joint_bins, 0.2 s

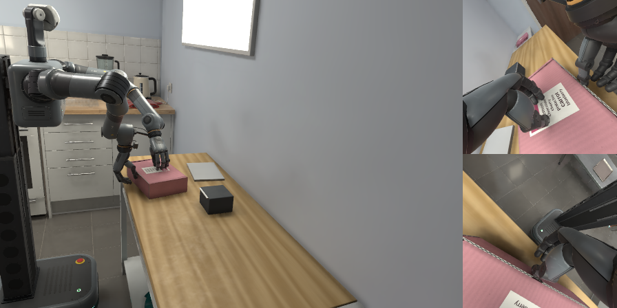R joints 86 60 -121 132 65 -52 -96, 401 -149 848, 55 9 -83, -81 -15 -56, 16, tips 17 31 123, 25 63 125, 6 63 124, -14 64 121. L joints 82 31 -104 76 -57 22 139, 522 -112 892, 3 -3 -100, -23 97 -3, 33, tips 16 -22 123, 26 -72 125, 6 -72 124, -15 -72 121. Torso joints 714. Base. Camera 254 -1598 1478, 38 87 -32, 92 -37 9

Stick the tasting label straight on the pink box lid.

128 128 128 128 128 128 128 42 128 128 128 128 128 128 128 128 128 128 128 128 132 129 123 136 125 122 137 92 129 129 128 128 128 128 128 128 128 128 128 128 128 128 128 128
